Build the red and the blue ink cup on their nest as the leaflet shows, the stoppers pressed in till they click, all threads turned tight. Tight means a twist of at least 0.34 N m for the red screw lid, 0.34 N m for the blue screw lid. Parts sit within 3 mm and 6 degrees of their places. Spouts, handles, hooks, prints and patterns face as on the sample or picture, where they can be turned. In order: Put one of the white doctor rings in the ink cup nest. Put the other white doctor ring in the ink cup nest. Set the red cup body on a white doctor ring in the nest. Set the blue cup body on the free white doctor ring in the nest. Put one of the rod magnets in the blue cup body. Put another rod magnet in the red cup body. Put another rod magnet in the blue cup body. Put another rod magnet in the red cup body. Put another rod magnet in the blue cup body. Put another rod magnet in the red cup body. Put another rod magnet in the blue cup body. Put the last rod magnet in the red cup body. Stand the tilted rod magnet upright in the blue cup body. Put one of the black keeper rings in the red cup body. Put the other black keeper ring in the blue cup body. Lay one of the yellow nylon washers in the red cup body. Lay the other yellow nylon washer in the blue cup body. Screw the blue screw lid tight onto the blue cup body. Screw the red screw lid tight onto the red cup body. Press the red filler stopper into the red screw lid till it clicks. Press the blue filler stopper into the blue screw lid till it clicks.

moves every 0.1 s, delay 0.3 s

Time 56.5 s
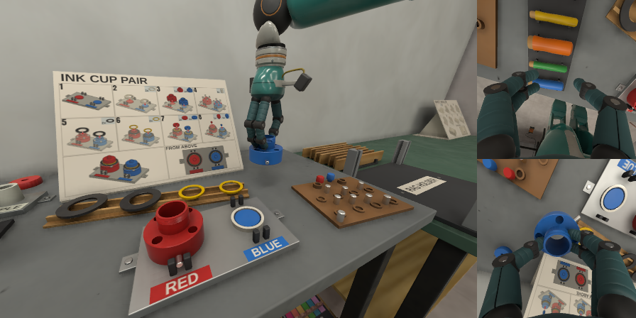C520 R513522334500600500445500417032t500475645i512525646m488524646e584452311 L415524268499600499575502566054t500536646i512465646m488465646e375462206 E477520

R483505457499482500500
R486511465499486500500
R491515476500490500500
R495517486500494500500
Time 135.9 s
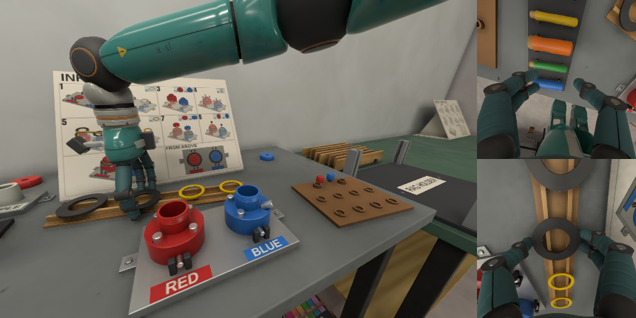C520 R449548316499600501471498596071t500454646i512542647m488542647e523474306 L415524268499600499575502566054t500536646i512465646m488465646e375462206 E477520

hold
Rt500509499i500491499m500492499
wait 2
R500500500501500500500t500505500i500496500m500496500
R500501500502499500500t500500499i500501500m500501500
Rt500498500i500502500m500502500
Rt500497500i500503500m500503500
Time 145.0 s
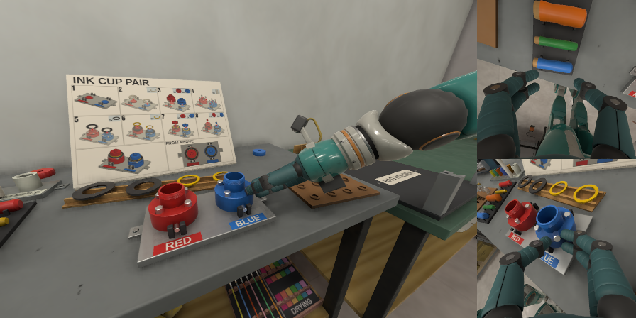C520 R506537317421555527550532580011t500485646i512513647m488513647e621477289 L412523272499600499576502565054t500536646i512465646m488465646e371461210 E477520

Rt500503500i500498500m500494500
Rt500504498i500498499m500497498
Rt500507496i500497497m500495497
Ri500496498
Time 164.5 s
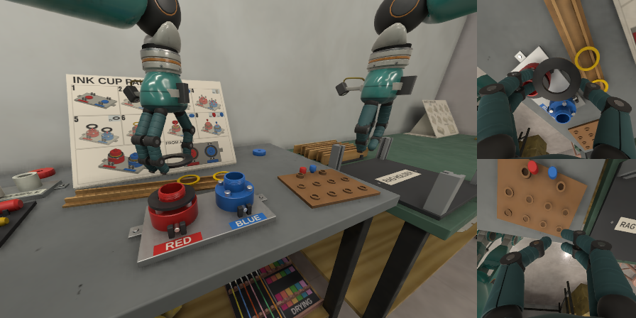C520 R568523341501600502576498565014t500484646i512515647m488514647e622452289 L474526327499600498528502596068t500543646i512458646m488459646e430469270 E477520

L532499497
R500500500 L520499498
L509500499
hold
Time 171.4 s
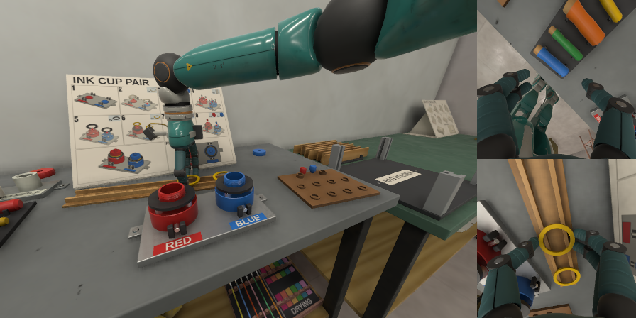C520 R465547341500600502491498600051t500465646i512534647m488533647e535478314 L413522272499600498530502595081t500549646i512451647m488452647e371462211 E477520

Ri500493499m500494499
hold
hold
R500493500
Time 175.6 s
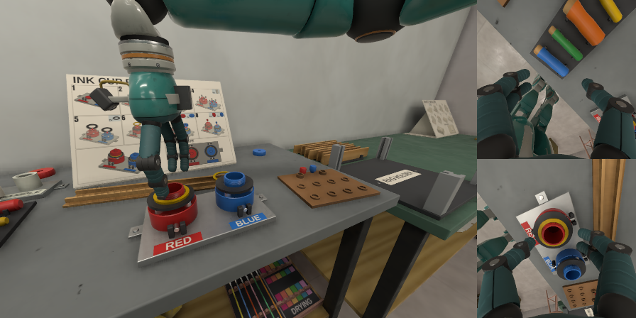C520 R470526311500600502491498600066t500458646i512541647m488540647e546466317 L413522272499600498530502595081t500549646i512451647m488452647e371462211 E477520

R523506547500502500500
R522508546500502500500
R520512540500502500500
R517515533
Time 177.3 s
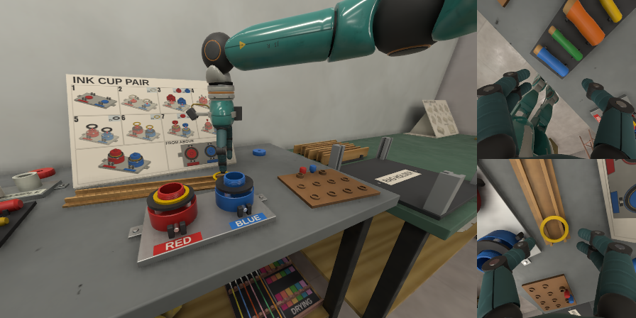C520 R487538347500600502497498600066t500458646i512541647m488540647e557473318 L413522272499600498530502595081t500549646i512451647m488452647e371462211 E477520

R500516500
R500510500
hold
R500500500
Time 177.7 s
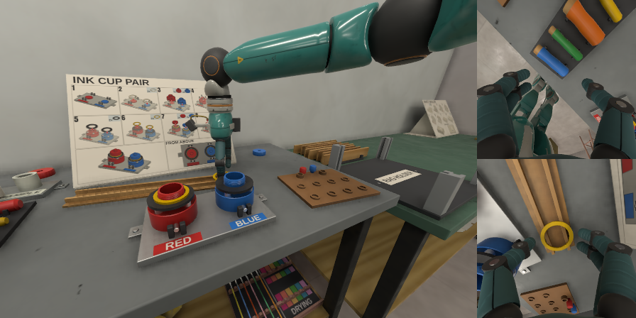C520 R486545347500600502497498600066t500458646i512541647m488540647e556477317 L414522272499600498530502595081t500549646i512451647m488452647e371462211 E477520

hold
Rt500504500i500496500m500496500
Rt500505500i500495500m500495500
Rt500505500m500495500
Rt500505500i500495500m500495500
Rt500505500i500495500m500495500
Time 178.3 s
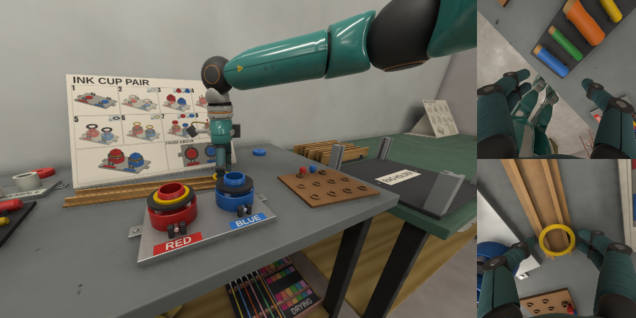C520 R486546346500600502497498600063t500460646i512540647m488539647e556477317 L413522272499600498530502595081t500549646i512451647m488452647e371462211 E477520

Rt500505500i500495500m500495500
Rt500501500i500495500m500495500
Rt500503499i500498499m500498499
Rt500507499i500496499m500497499
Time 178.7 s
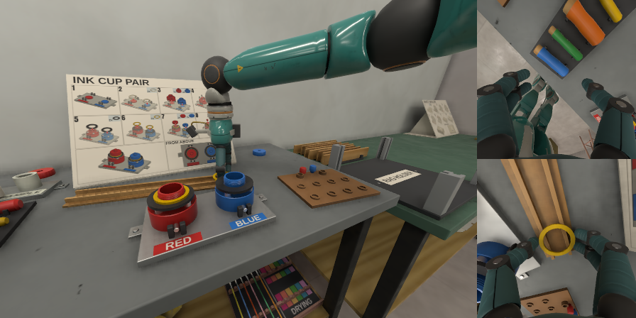C520 R486546346500600502497498600052t500465646i512534647m488534647e556477317 L413522272499600498530502595081t500549646i512451647m488452647e371462211 E477520

Rt500510498i500495499m500496499
Rm500495499
Ri500493499m500494499
hold
hold
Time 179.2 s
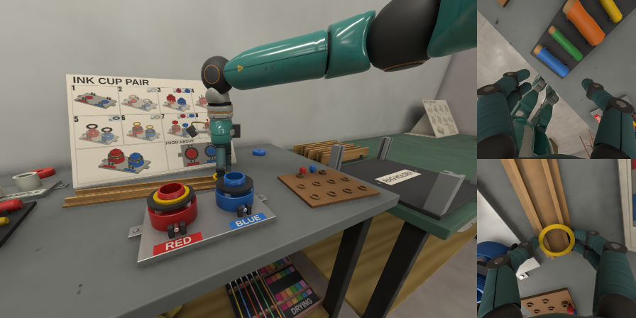C520 R486546346500600502497498600050t500466645i512533647m488533646e556477317 L413522272499600498530502595081t500549646i512451647m488452647e371462211 E477520

R500493500
R500484499
R500472498
R501464495
R504463486499501500500
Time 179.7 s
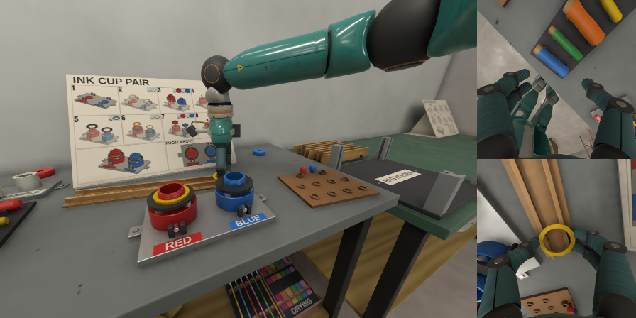C520 R486545346500600502497498600050t500466645i512533647m488533646e556476317 L413522272499600498530502595081t500549646i512451647m488452647e371462211 E477520

R508469474
R512478463
R513485456
R512494458
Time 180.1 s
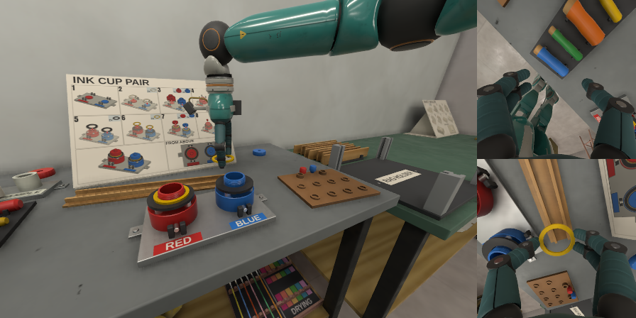C520 R488530344500600502497498600049t500466645i512533647m488533646e562468321 L415523273499600498529502596081t500549646i512451647m488452647e374463212 E477520

R510500466
R506504479
R503505490
R501504497
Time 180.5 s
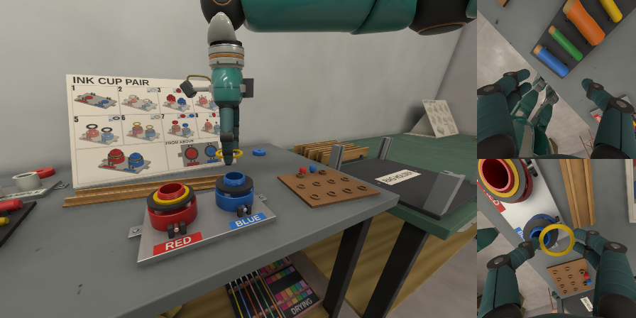C520 R493524324500600503498497600049t500466645i512533647m488533646e569465317 L413522272499600498530502595081t500549646i512451647m488452647e371462211 E477520

hold
hold
hold
R500511499
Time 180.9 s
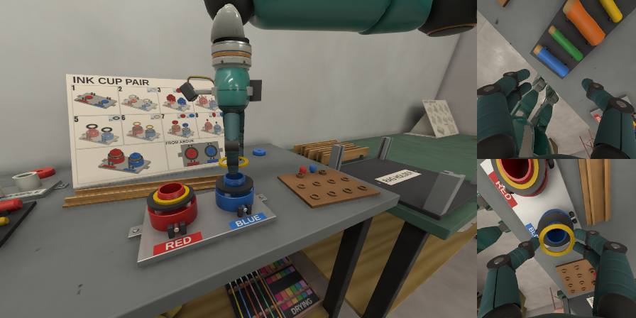C520 R494525320500600502498498600049t500466645i512533647m488533646e570466317 L413522272499600498530502595081t500549646i512451647m488452647e371462211 E477520

R500521498
R500519499
R499511500
R500505500
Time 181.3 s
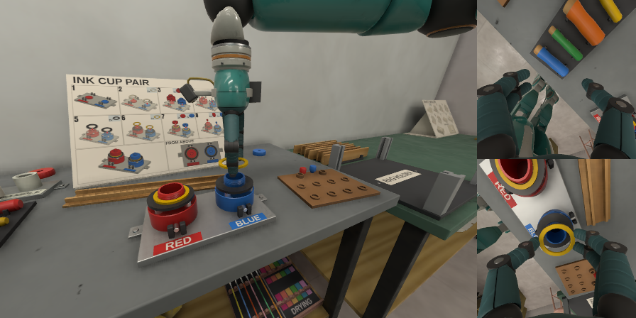C520 R494529320500600502498498600049t500466645i512533647m488533646e570468317 L413522272499600498530502595081t500549646i512451647m488452647e371462211 E477520

R500502500
hold
hold
R500500500500499500500t500504500i500497500m500497500 L500496500
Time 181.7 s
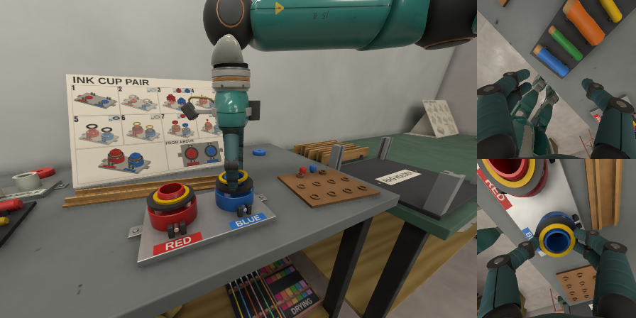C520 R495533322500600502497498600049t500466645i512533647m488533646e571471320 L415523273499600498529502596081t500549646i512451647m488452647e373463212 E477520

Rt500501500i500500501m500500501 L500490500
R500500500500499500500t500498500i500502500m500502500 L500481500
Rt500497500i500503500m500503500 L500474501
Rt500496499i500504499m500504499 L500471500
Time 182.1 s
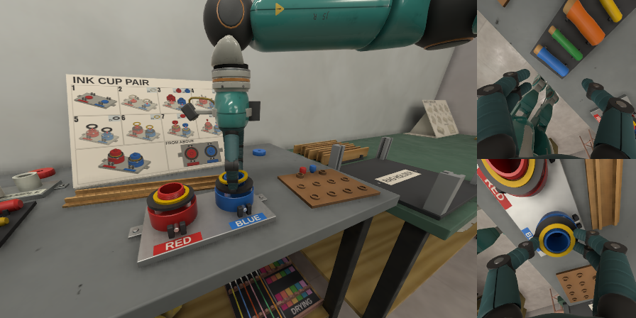C520 R494533320500600502497498600050t500466646i512534647m488533646e570470317 L414521272499600498530502595081t500549646i512451647m488452647e371462211 E477520

R500498500500501500500t500495500i500505500m500505500 L500472500
R500490500 L500479500
R500481500500501500500 L500487500
R500477500 L500494500
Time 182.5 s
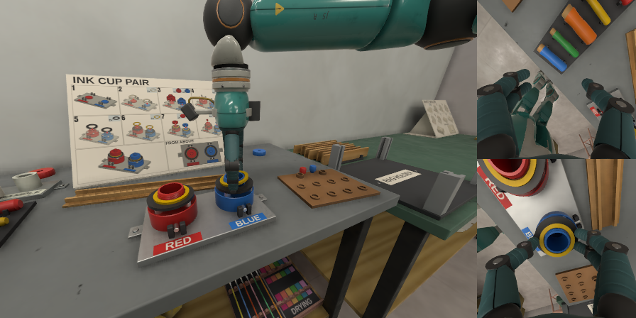C520 R494533320500600502497498600057t500463645i512537647m488536646e570470317 L414510272499600498530502595081t500549646i512451647m488452647e372457211 E477520

R500479499t500499500i500500499
R500487499
hold
R500500501
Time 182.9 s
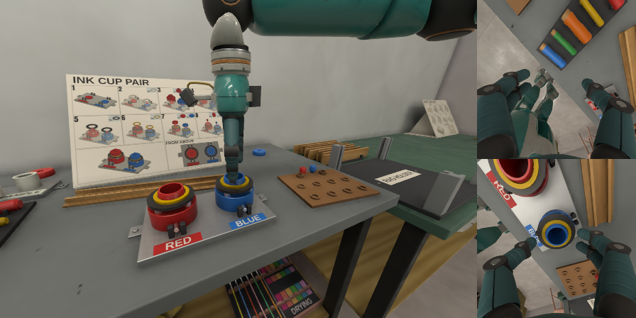C520 R494526320500600502498498600063t500460646i512540647m488539647e570467317 L414505272499600498530502595081t500549646i512451647m488452647e372455211 E477520

hold
B501500499
B508500495
L500500501 B521499488
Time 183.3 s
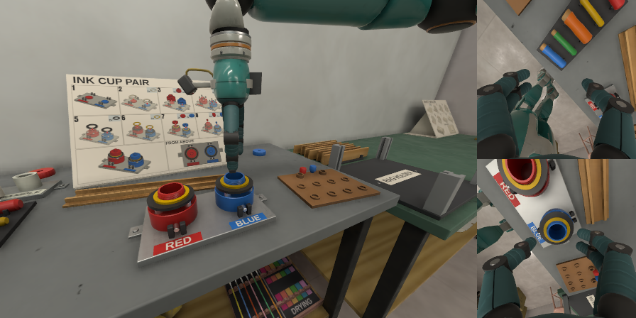C520 R494523320500600502498498600063t500459645i512540646m488539647e570465317 L414505272499600498530502595081t500549646i512451647m488452647e372456212 E477520

B536498479
B548498472
B556498468
B558497466
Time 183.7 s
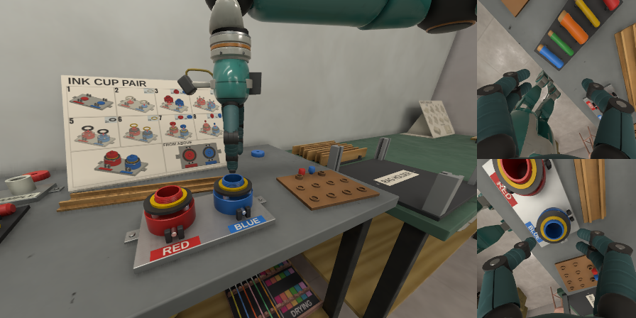C520 R495523326500600503498497600063t500459645i512540646m488539647e571466325 L415505278499600499530501595081t500549646i512451647m488452647e372456222 E477520

B556497467
B550497470
B541498476
B527499484
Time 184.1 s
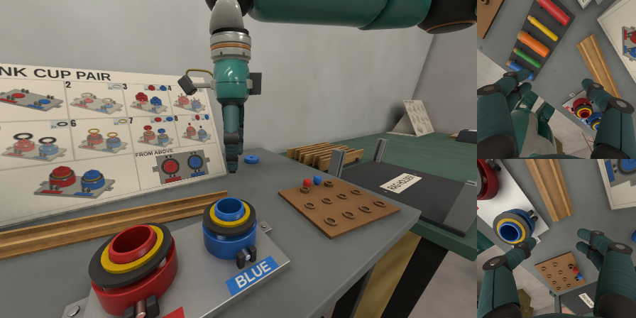C520 R497522324500600502500498600063t500459645i512540646m488539647e574464321 L416504278499600498532502595081t500549646i512451647m488452647e373455222 E477520

B512500493
hold
hold
hold
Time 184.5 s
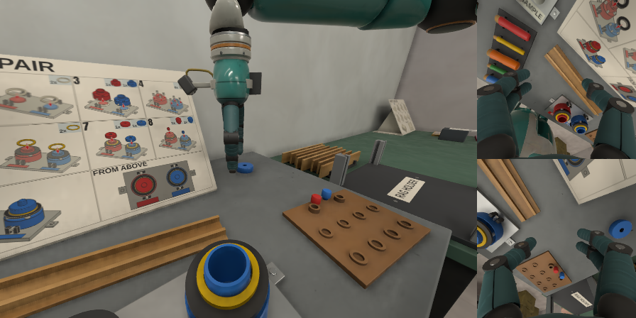C521 R494524316500600501497499600063t500459645i512540646m488539647e570466312 L414506267500600498529502596081t500549646i512451647m488452647e373456205 E477520

hold
hold
hold
hold
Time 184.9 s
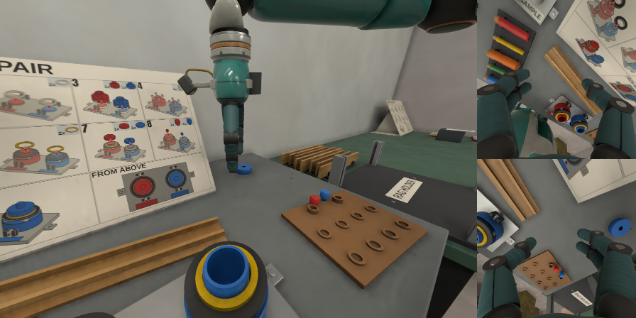C520 R498525316500600502498498600063t500459645i512540646m488539647e573467313 L417507268499600498530502595081t500549646i512451647m488452647e376458207 E477520

R501498506 L496502497500496500500t500495500i500505500m500505500
R502497514 L489504493500490500500
R503496527 L481507486500481500500t500499500i500499500m500500499
R505496540 L473510481500473500500t500497500i500501500m500502500
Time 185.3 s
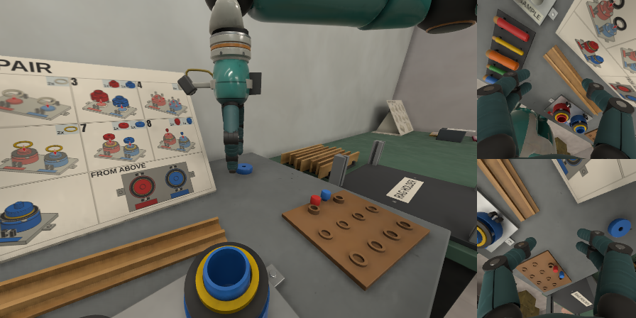C520 R494524314500600502496498600063t500459645i512540646m488539647e569466312 L414506265499600498528502596081t500549646i512451647m488452647e373457203 E477520

R506497548 L465514479500466500500t500499500i500502500m500501500
R506498552 L459515481500461500500t500500499i500503500m500503500
R506499554 L456515489500458500500t500496500i500506500m500506500
R506500553 L455515498500458500500t500499500i500501500m500501500
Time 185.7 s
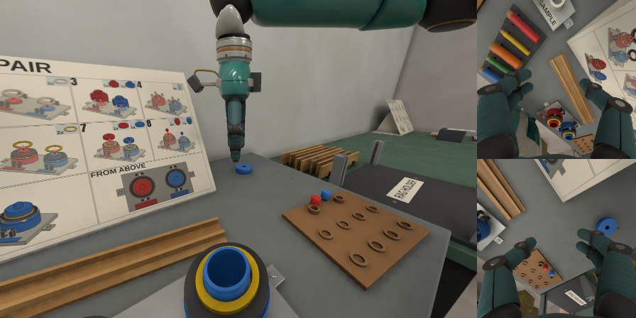C520 R495522328500600501496499600063t500459645i512540646m488539647e569466312 L404510258500600498495502600074t500545646i512454647m488455646e371456189 E477520

R505506546 L453516508500458501500t500500501m500499500
R504514536500500500500 L452516516501458501500t500502500
R502523521 L453516519501459501500
R501529509 L453516520500459501500e499509519
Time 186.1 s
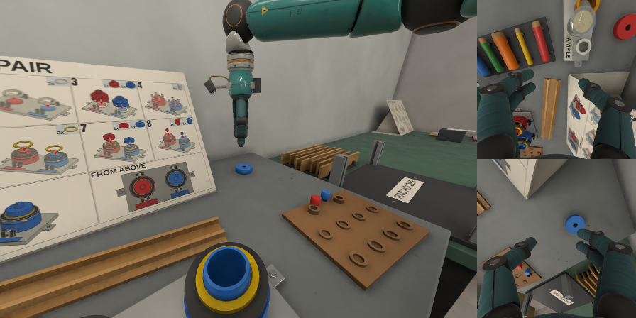C520 R497523351500600501496499600063t500459645i512540646m488539647e562467313 L384517255502600498437502577068t500543646i512458647m488459646e371456182 E477520

R501525503 L455517519500460501500
R501517501500500500500 L458517518500464502500
R499506500 L467517514500472502500
L476517510501479501500
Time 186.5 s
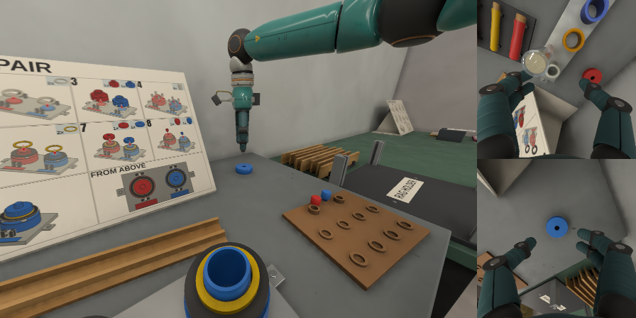C520 R498533359500600500496500600063t500459645i512540646m488539647e558472313 L363524262502600499403502525071t500545646i512457647m488457646e371461189 E477520

L487514506501488501500
L495510502500495501500
hold
L500502500
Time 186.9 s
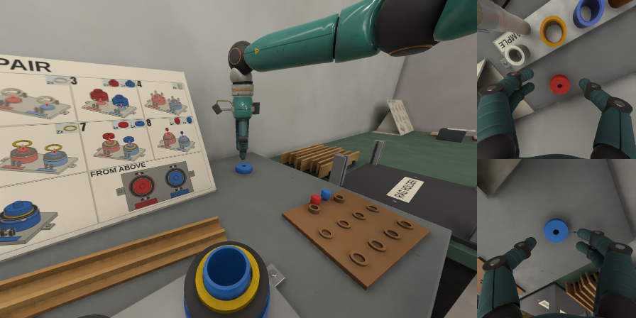C520 R498536359500600500496500600063t500459645i512540646m488539647e558473313 L350531268501600500401501485071t500545646i512457647m488457646e371466196 E477520

hold
hold
R501507500
R503514499
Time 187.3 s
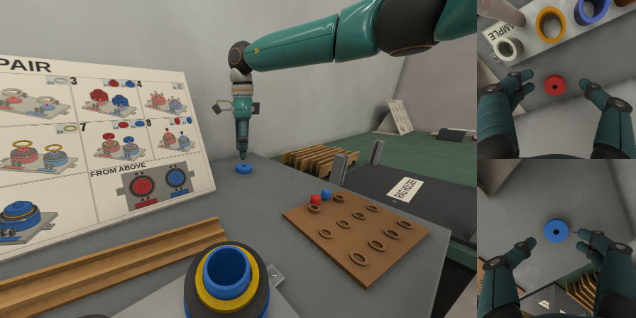C520 R498536359500600500496500600063t500459645i512540646m488539647e558473313 L349533268500600500401500483071t500545646i512457647m488457646e371466196 E477520

R503519499
R502519500
R500519500
R500518500
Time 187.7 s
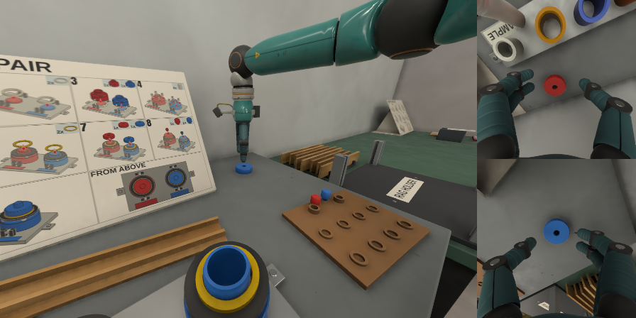C520 R499540358500600500496500600063t500459645i512540646m488539647e559475313 L349533268500600500401500483071t500545646i512457647m488457646e371466196 E477520

R500511500
R500503500
hold
hold
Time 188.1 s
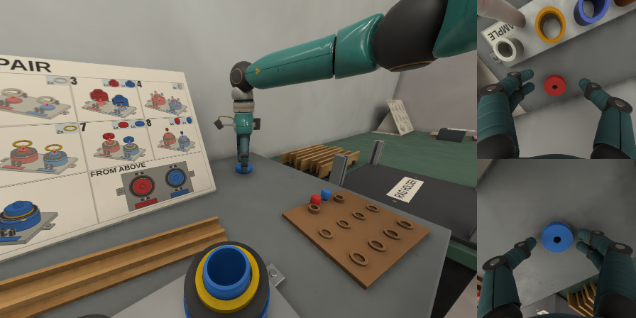C520 R499548358500600500496500600063t500459645i512540646m488539647e558479313 L349533268500600500401500484071t500545646i512457647m488457646e371466196 E477520

Rt500504500i500496500m500496500
Rt500505500i500495500m500495500 L500500500
Rt500505500m500495500
Rt500505500i500495500m500495500
Rt500505500i500495500m500495500
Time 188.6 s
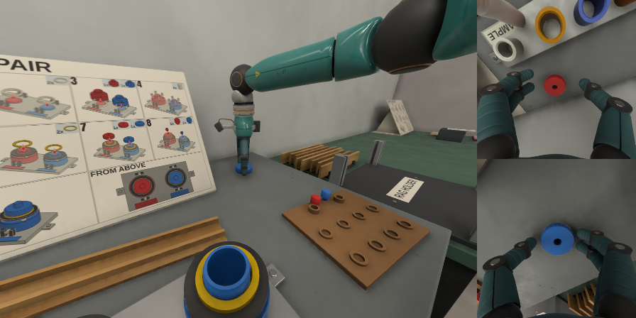C520 R499548358500600500496500600058t500462646i512537646m488537647e558479313 L349533268500600500401500484071t500545646i512457647m488457646e371466196 E477520

Rt500505500i500495500m500495500
Rt500502500i500495500m500499500
Ri500500501
Rt500513497i500491499m500490498
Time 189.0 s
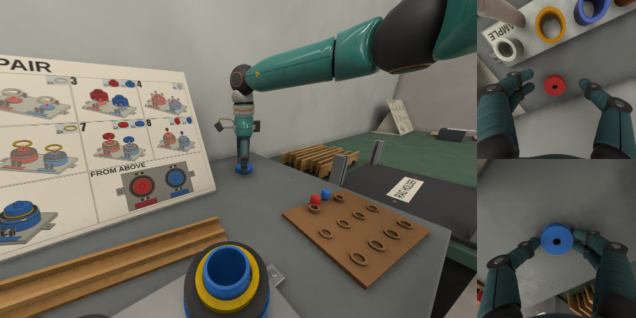C520 R499548358500600500496500600049t500466646i512532647m488533647e558479313 L349533268500600500401500484071t500545646i512457647m488457646e371466196 E477520

Rt500526492i500482495m500480495
Rt500534487i500474492m500473492
hold
Rt500533486i500473491m500472491
Rt500533487
hold
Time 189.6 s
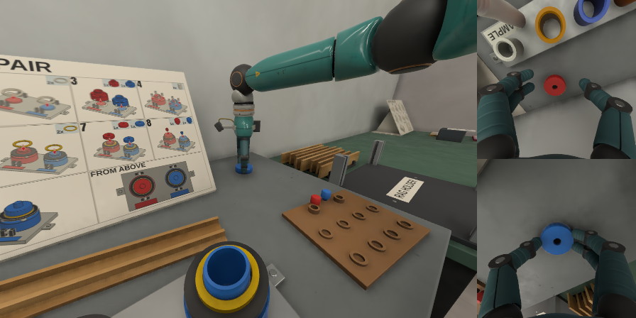C520 R499548358500600500496500600044t500470645i512530646m488531646e558479313 L349533268500600500401500484071t500545646i512457647m488457646e371466196 E477520

L500501502t500496500i500503500m500504500
L499504509500503500500t500497500i500502500m500503500
L498507517500507500500t500497500i500503500m500503500
L497510520500508500500t500497500i500502500m500502500
L497511519500507500500t500494500i500505500m500505500
L498511515500505500500t500498500i500502500m500502500
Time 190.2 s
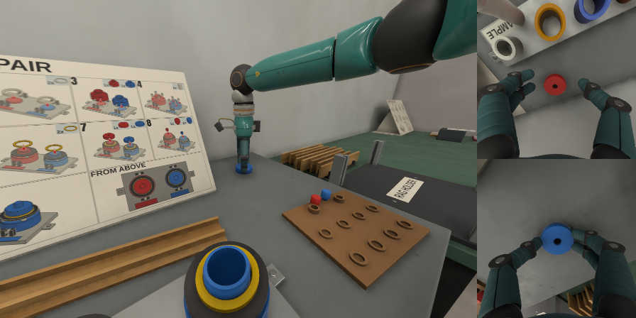C520 R499548358500600500496500600044t500470645i512530646m488531646e558479313 L349534271500600500401500487066t500542646i512459647m488459646e371468201 E477520

L499512512501504501500t500501500i500500499m500499500
L499513507i500499500m500498500
L500514502i500499500
L500515500500500500500
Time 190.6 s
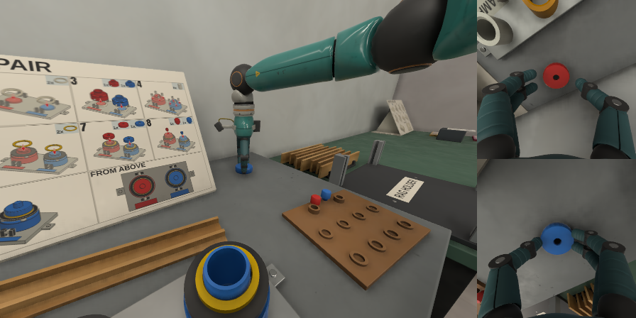C520 R499548358500600500496500600044t500470645i512530646m488531646e558479313 L348539278500600500400500496059t500539646i512462647m488462646e374472208 E477520

L500514499
L500509499
hold
hold
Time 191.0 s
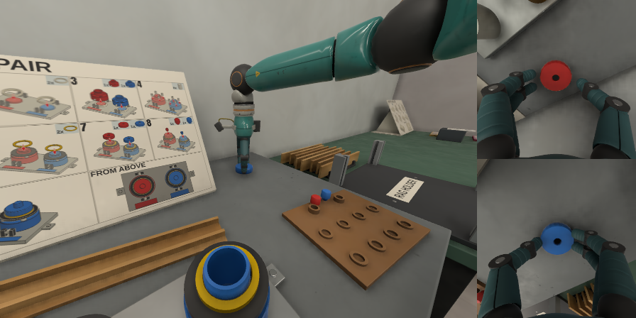C520 R499548358500600500496500600044t500470645i512530646m488531646e558479313 L348545279500600500400500497063t500541646i512461647m488461646e374474209 E477520

hold
Lt500495500i500505500m500505500
hold
Lt500495500i500505500m500505500
Lt500495500i500505500m500505500
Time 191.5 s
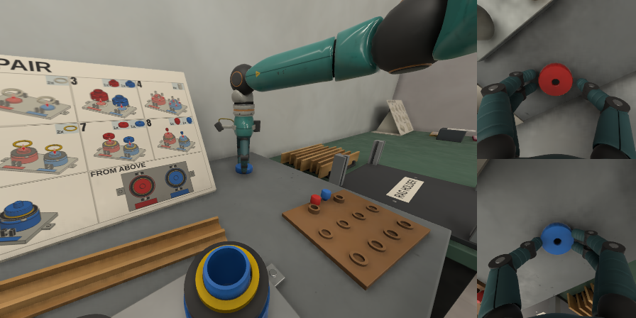C520 R499548358500600500496500600044t500470645i512530646m488531646e558479313 L348547279500600500400500497062t500540646i512461647m488461646e374475209 E477520

Lt500495500i500505500m500505500
Lt500495500i500505500m500505500
Lt500499500i500501500m500501500
Lt500486497i500510498m500509498
Lt500474491i500519495m500519495
Lt500466486i500526492m500526492
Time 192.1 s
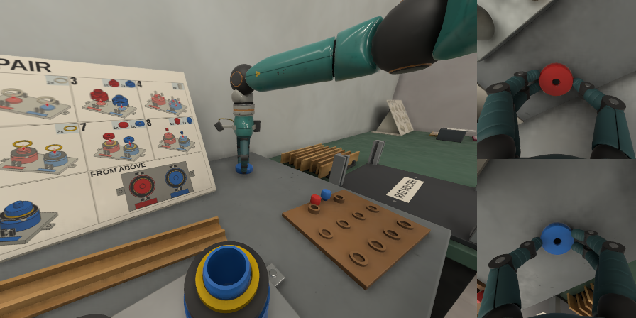C520 R499548358500600500496500600044t500470645i512530646m488531646e558479313 L348547279500600500400500497049t500534646i512467647m488468647e374475209 E477520

Lt500468487i500526492
Lt500468487i500528491m500527492
hold
hold
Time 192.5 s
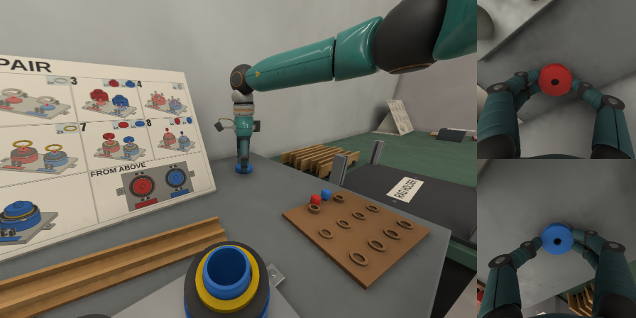C520 R499548358500600500496500600044t500470645i512530646m488531646e558479313 L348547279500600500400500497045t500530645i512468646m488468646e374475209 E477520

R500493500 L500494501
R500484500 L500485501
R500469500 L500471500
R500458498 L501461499
R499454494500497500500 L504456498
R498459488499492500500 L509458495
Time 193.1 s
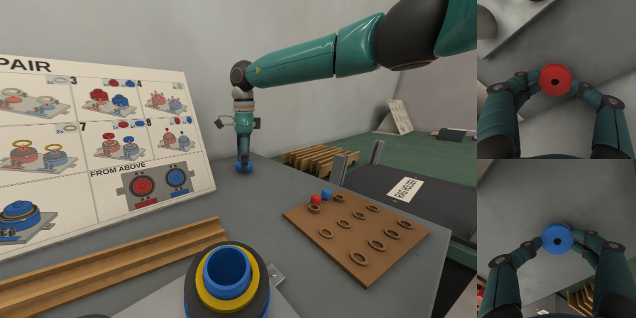C520 R499543358500600500496500600044t500470645i512530646m488531646e559475313 L348542279500600500400500497045t500530645i512468646m488469646e374472209 E477520

R498472475499482500500 L520468490
R497485463499473499500 L531480486
R496496453499467499500 L541491482
R494500448499463499500 L547497479
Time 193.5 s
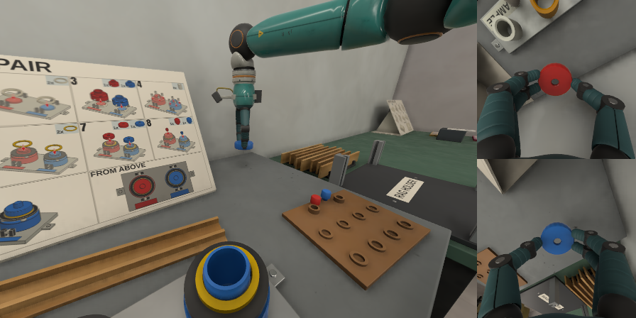C520 R499524355500600500487500599044t500470645i512530646m488531646e563467313 L351524278500600501400500497045t500530645i512468646m488469646e373464204 E477520

R494503449499463500500 L549500478e498489477
R495503453499466500500 L550500479
R497502465499475500500 L551500482499499499500
R498502479499484499500 L552502487
